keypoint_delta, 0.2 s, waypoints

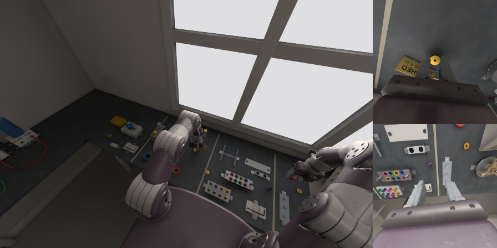R 555 687 233, -1 100 -1, 94 0 -33, 50. L 68 882 514, 0 100 0, -100 0 8, 24. Base. Camera 913, 0 75 66, 100 0 0

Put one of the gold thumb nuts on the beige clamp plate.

R500500500 L503475497509500494491500505 B500500500
